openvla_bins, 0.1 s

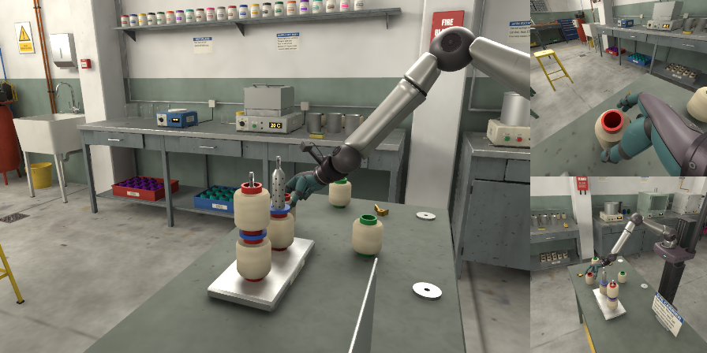R 62 76 1109, -61 78 15, -13 -27 95, 86, tips 15 -4 125, 24 98 125, 6 97 126, -10 40 66, -22 39 59. Base. Camera 456, -1 -96 -28

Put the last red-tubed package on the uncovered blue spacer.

128 128 128 128 128 128 229 128 128 128 128 128 128 128 128 128 128 128 128 128 128 128 128 128 128
